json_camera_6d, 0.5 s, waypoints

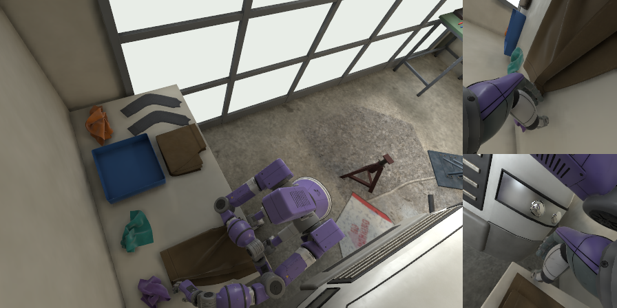R 182 630 1349, 2 58 81, 50 70 -51, 32, tips 15 23 124, 21 70 125, 4 71 125, -13 71 122. L -238 675 1251, -50 66 56, 53 74 -40, 33, tips 15 -23 124, 21 -71 125, 4 -70 125, -12 -71 122. Base. Camera 1469, 15 -46 -87
{"right": {"position": [0.182, 0.630, 1.349], "rotation": [0.866, -0.417, 0.276, 0.499, 0.698, -0.514], "gripper": 0.032, "thumb": [0.015, 0.023, 0.124], "index": [0.021, 0.070, 0.125], "middle": [0.004, 0.071, 0.125], "ring": [-0.013, 0.071, 0.122]}, "left": {"position": [-0.238, 0.675, 1.251], "rotation": [0.679, -0.096, 0.728, 0.535, 0.744, -0.400], "gripper": 0.033, "thumb": [0.015, -0.023, 0.124], "index": [0.021, -0.071, 0.125], "middle": [0.004, -0.070, 0.125], "ring": [-0.012, -0.071, 0.122]}, "base": [0.000, 0.000, 0.000]}

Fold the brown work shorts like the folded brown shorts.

{"right": {"position": [0.161, 0.582, 1.307], "rotation": [0.908, -0.329, 0.258, 0.417, 0.770, -0.483], "gripper": 0.034, "thumb": [0.015, 0.023, 0.124], "index": [0.021, 0.070, 0.125], "middle": [0.004, 0.071, 0.125], "ring": [-0.013, 0.072, 0.122]}, "left": {"position": [-0.214, 0.654, 1.220], "rotation": [0.707, -0.158, 0.689, 0.529, 0.765, -0.368], "gripper": 0.033, "thumb": [0.015, -0.023, 0.124], "index": [0.021, -0.070, 0.125], "middle": [0.004, -0.070, 0.125], "ring": [-0.012, -0.070, 0.122]}, "base": [0.000, 0.000, 0.000]}
